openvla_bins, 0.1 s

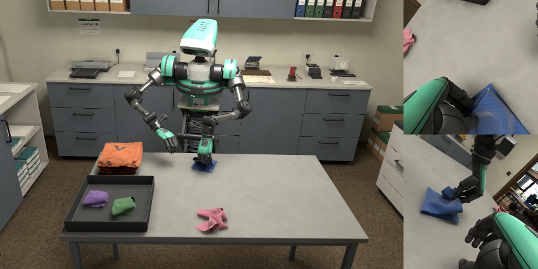R -168 87 1940, 19 95 26, 76 2 -64, 26, tips 15 26 125, 21 68 125, 4 68 125, -13 68 122, -28 70 110. L 7 136 1907, 6 71 70, 29 -69 67, 0, tips 15 -41 124, 20 -55 125, 4 -52 126, -13 -47 122, -27 -49 110. Base. Camera 1012, 3 -90 -44

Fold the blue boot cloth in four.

128 128 128 128 128 128 71 128 128 128 128 128 128 128 128 128 128 128 128 128 128 128 128 129 127 130 129 127 0 128 128 128 128 128 128 128 128 128 128 128 128 128 128 128 128 128 128
